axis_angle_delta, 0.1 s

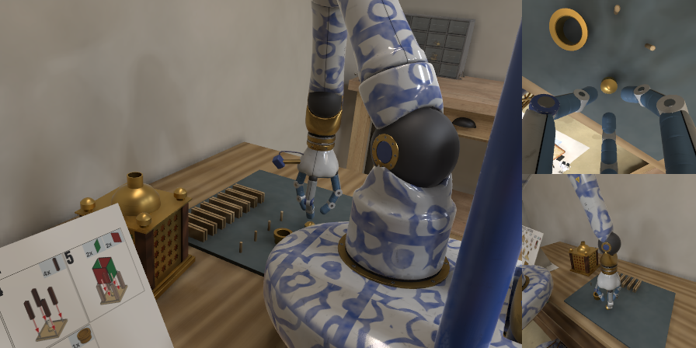R 305 -269 67, -1 0 -100, 20 -98 0, 32, tips 0 -24 146, 21 12 146, -21 12 146. Base. Camera -61 612 542, 46 -80 -39, -85 -52 6

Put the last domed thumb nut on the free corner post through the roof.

position: 0.1 0.1 -0.3; gripper: 3.2; thumb: 0.0 0.0 0.0; index: 0.0 0.0 0.0; middle: 0.0 0.0 0.0
base: 0.0 0.0 0.0
